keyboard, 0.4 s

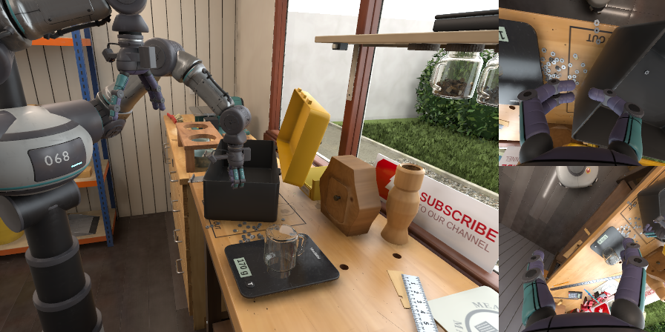R -183 104 510, 0 100 0, 46 0 89, 83, tips 0 -50 96, 8 49 97, -8 49 97. L -27 335 706, 0 100 0, -34 -1 94, 13, tips 0 12 84, 8 -12 85, -8 -12 85. Camera 462, 1 37 93, 100 -3 0

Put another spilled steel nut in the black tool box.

L> f78 s12 e6
